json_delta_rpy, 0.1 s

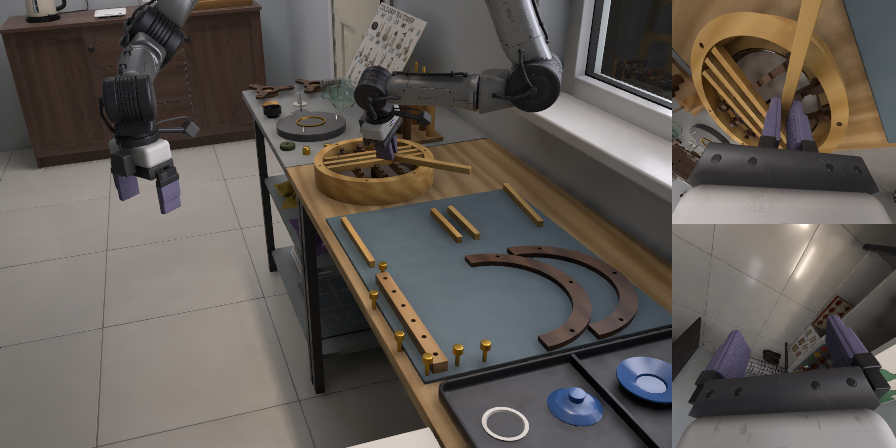R 558 -85 198, 0 0 -100, 0 100 0, 94. L -16 52 109, -35 -2 -94, 93 6 -35, 11. Base. Camera 1213 772 669, -72 -51 -46, -56 83 -4

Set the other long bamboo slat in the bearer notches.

{"left": {"position": {"x": 4.3, "y": -7.4, "z": 0.1}, "rotation": {"roll": 0.2, "pitch": -0.3, "yaw": 4.1}, "grip": 0.00}}
